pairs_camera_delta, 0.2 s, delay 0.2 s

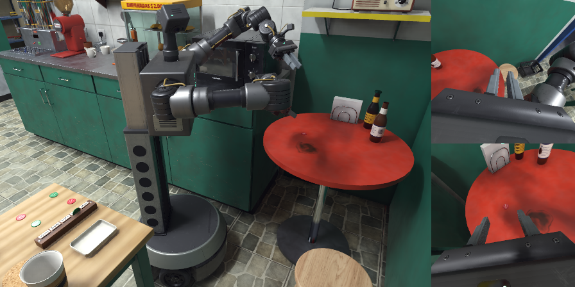R 356 -149 1400, 69 30 66, 53 42 -74, 61. L 328 -317 1174, 48 81 -34, -83 30 -47, 17. Base. Camera 1492, -2 -86 -51

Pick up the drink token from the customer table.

R: position x=+72 y=+28 z=+66 rotation rx=+0.3 ry=+0.0 rz=-0.3 | L: position x=+0 y=+0 z=+0 | base forward=+0 left=+0 turn_left=+0.0
